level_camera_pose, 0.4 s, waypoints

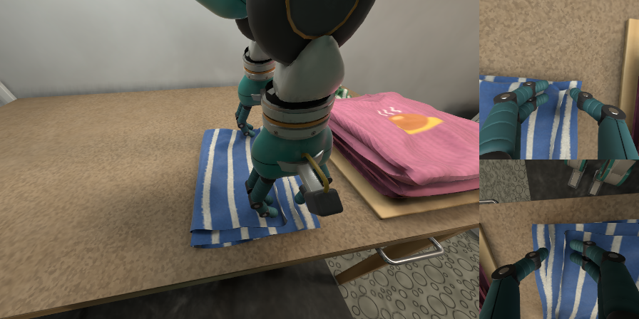R 74 225 143, 15 99 3, -97 15 -17, 32, tips 0 -25 145, 12 24 146, -12 24 146. L 53 221 359, 11 96 28, 98 -15 13, 32, tips 0 25 146, 12 -24 147, -12 -24 146. Base. Head 14 43. Camera 1051, 0 68 73, 100 0 0
R519556286515599503403515483032t500500500i500500500m500500500 L513555340511596528598485513032t500500500i500500500m500500500 B500500500 E500500

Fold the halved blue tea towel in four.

R524557286515599503403516484033m500501500 L517556341511596528598485513033t500501500
